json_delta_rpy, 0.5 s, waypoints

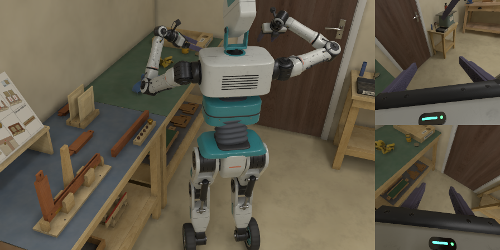R 496 -302 375, 70 0 -72, 0 -100 0, 72. L 476 90 353, 21 -87 -44, -97 -23 0, 128. Base. Camera -1532 463 1194, 82 -13 -56, -14 -99 2

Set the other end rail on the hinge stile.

{"right": {"position": {"x": -1.6, "y": 0.5, "z": 0.7}, "rotation": {"roll": -0.1, "pitch": -0.1, "yaw": -0.5}}, "left": {"position": {"x": -0.7, "y": -0.4, "z": 1.0}, "rotation": {"roll": -0.4, "pitch": -0.2, "yaw": 0.1}}, "base": {"forward": 118.9, "left": 8.5, "turn_left": 8.4}}
